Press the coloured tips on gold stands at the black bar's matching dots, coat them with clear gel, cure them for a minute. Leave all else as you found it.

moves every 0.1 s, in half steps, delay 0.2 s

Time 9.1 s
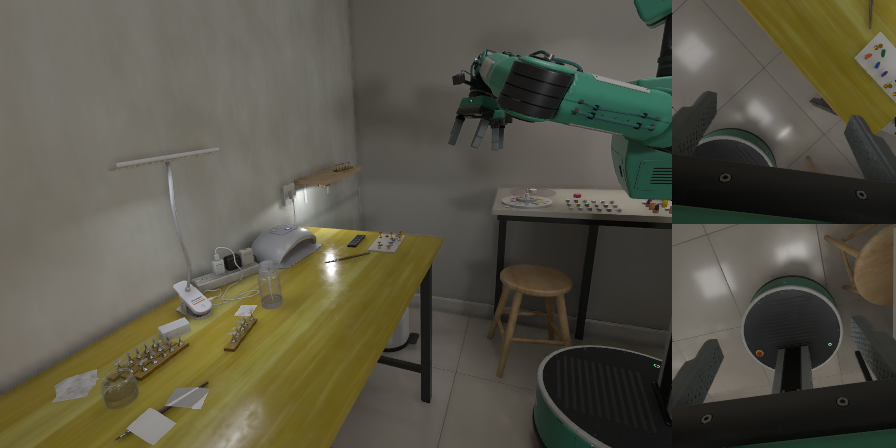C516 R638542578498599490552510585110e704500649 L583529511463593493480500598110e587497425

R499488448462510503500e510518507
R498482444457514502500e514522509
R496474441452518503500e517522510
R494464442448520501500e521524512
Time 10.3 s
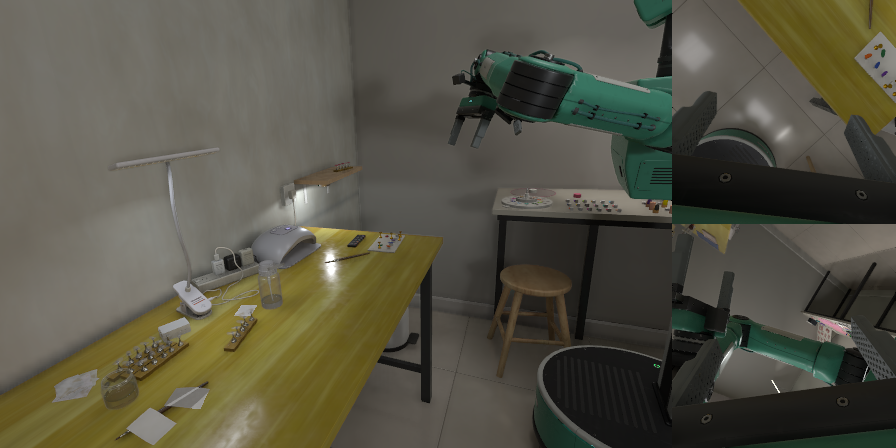C516 R628512550464528411577562488110e720513656 L583529511463593493480500598110e587497425

R450422567427548482500e535534506
R449434588428550481500e532530506
R452450609428552477500
R457468625427554472500
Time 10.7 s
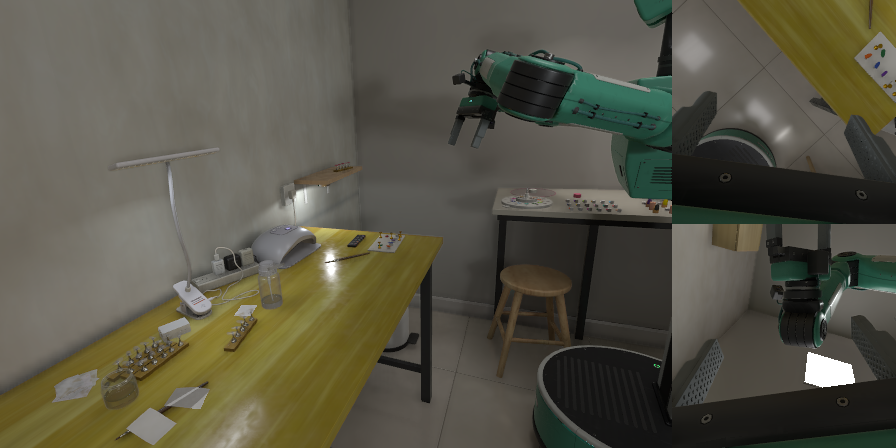C516 R618496562438493422572535440110e726518657 L583529511463593493480500598110e587497425

R462486636424554469500
R473504643419552466500e531522502
R484522645412550463500e528522501
R496538641403548460500e526514501
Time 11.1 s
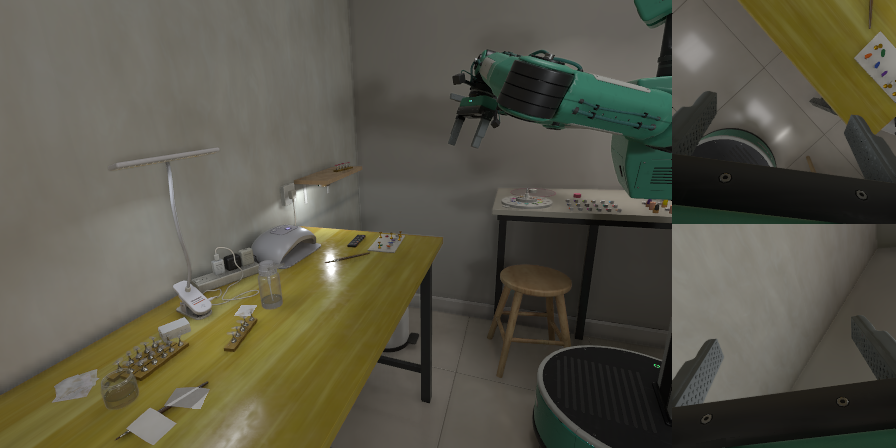C516 R608491590410477463542477412110e735521658 L583529511463593493480500598110e587497425

R509550628394546459500e520508500
R522558606392544463500e516508501
R531564582390542467500e510502500
R539564558396540471500
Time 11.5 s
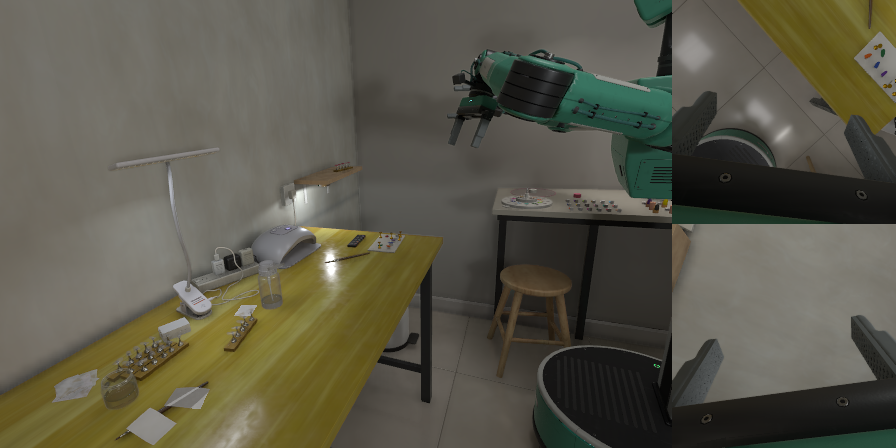C516 R608502623401502513493409459110e742525659 L583529511463593493480500598110e587497425

R546564541401542472500
R552562523408542471500
R556558508416540471500
R560554497424538472500
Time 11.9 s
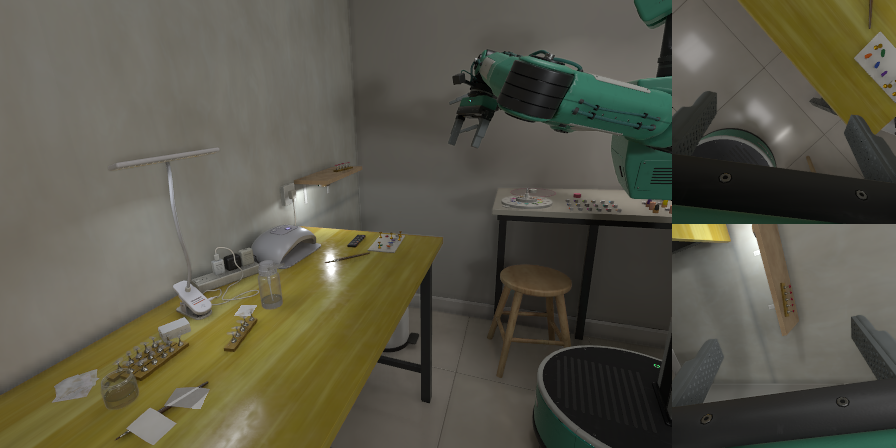C516 R618517633412540527471412539110e745525659 L583529511463593493480500598110e587497425

R564548489431538472500
R567540482440536470500
R563532478448534471500
R562526476456532471500e498506501
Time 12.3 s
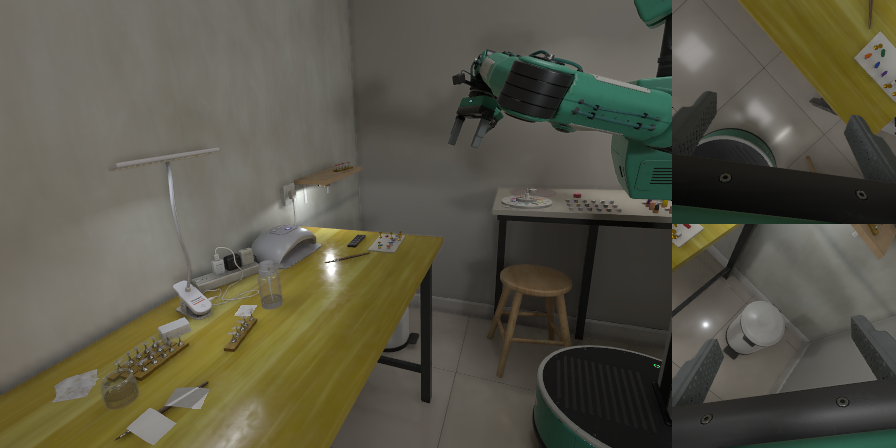C516 R632528632432571519474452584110e747524658 L583529511463593493480500598110e587497425

R559520476462526473500
R554514475469522476500
R549508478475520476500
R541504482480518480500
